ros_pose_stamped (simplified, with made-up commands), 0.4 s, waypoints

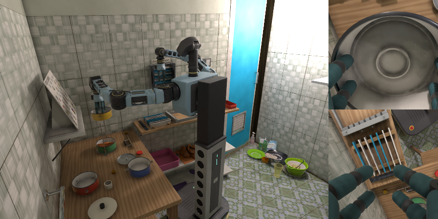R 404 -19 451, 0 0 -100, -80 60 0, 22, tips 19 -19 131, 19 19 131, -19 19 131, -19 -19 131. L 501 478 308, 7 -4 -100, -87 49 -8, 96, tips 19 69 130, 19 -44 134, -19 -43 134, -19 67 130. Base. Camera -806 987 817, 71 -60 -37, -66 -75 -5
right_pose: {position: {x: 0.4038, y: -0.0193, z: 0.4506}, orientation: {x: 0.450, y: -0.893, z: -0.002, w: 0.001}}
right_gripper: {position: 0.0223}
right_thumb: {thumb_x: 0.0185, thumb_y: -0.0191, thumb_z: 0.1307}
right_index: {index_x: 0.0186, index_y: 0.0194, index_z: 0.1313}
right_middle: {middle_x: -0.0186, middle_y: 0.0191, middle_z: 0.1308}
right_ring: {ring_x: -0.0186, ring_y: -0.0191, ring_z: 0.1310}
left_pose: {position: {x: 0.5011, y: 0.4775, z: 0.3081}, orientation: {x: -0.502, y: 0.864, z: -0.034, w: 0.023}}
left_gripper: {position: 0.0961}
left_thumb: {thumb_x: 0.0185, thumb_y: 0.0685, thumb_z: 0.1303}
left_index: {index_x: 0.0186, index_y: -0.0438, index_z: 0.1337}
left_middle: {middle_x: -0.0186, middle_y: -0.0433, middle_z: 0.1337}
left_ring: {ring_x: -0.0186, ring_y: 0.0674, ring_z: 0.1299}
base: {forward: 0.0000, left: 0.0000, turn_left: 0.000}

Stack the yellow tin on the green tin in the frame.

right_pose: {position: {x: 0.4040, y: -0.0199, z: 0.4506}, orientation: {x: 0.450, y: -0.893, z: -0.002, w: 0.002}}
right_thumb: {thumb_x: 0.0185, thumb_y: -0.0199, thumb_z: 0.1308}
right_middle: {middle_x: -0.0186, middle_y: 0.0185, middle_z: 0.1308}
right_ring: {ring_x: -0.0186, ring_y: -0.0195, ring_z: 0.1310}
left_pose: {position: {x: 0.5015, y: 0.4845, z: 0.2767}, orientation: {x: -0.503, y: 0.863, z: -0.032, w: 0.026}}
left_gripper: {position: 0.1117}
left_thumb: {thumb_x: 0.0200, thumb_y: 0.0875, thumb_z: 0.1189}
left_index: {index_x: 0.0186, index_y: -0.0641, index_z: 0.1293}
left_middle: {middle_x: -0.0186, middle_y: -0.0644, middle_z: 0.1294}
left_ring: {ring_x: -0.0186, ring_y: 0.0829, ring_z: 0.1217}
base: {forward: 0.0001, left: 0.0000, turn_left: -0.001}
